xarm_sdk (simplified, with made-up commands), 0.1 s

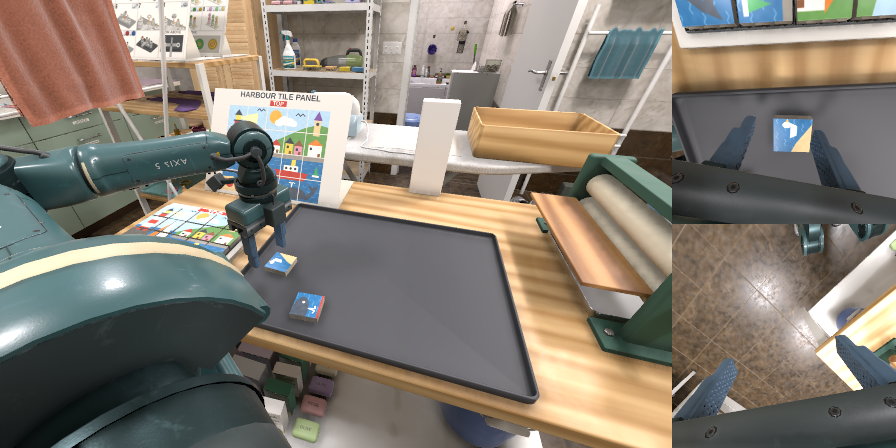R 380 -338 1098, 0 0 -100, 0 100 0, 110. L 273 476 848, 0 0 -100, 96 27 0, 62. Base. Head 49 34. Camera 88 66 1198, 55 62 -56, 75 -66 0
right.set_servo_cartesian([379.9, -337.7, 1097.8, -180.0, 0.0, 179.9])
right.set_gripper_position(850)
left.set_servo_cartesian([272.8, 475.8, 847.9, -179.8, 0.2, 105.7])
left.set_gripper_position(480)
base.move(0.0, 0.0, 0.0)
head.move(48.6, 33.9)

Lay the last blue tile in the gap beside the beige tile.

right.set_servo_cartesian([379.7, -337.7, 1097.8, -180.0, 0.0, 179.9])
left.set_servo_cartesian([288.2, 466.0, 843.9, -180.1, 0.7, 115.5])
